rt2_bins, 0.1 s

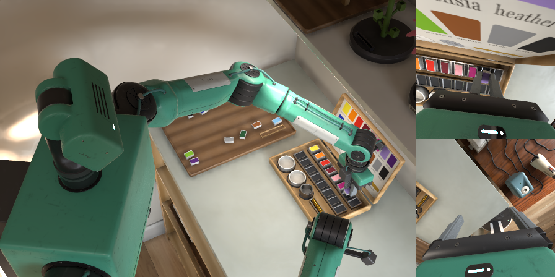R 541 51 237, 0 0 -100, 0 -100 0, 110. L 654 448 48, 1 -1 -100, 54 -84 1, 18. Camera 401 -592 1509, -11 63 -77, 99 12 -4

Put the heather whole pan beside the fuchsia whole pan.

0 128 128 128 128 128 128 0 128 129 125 128 128 126 255
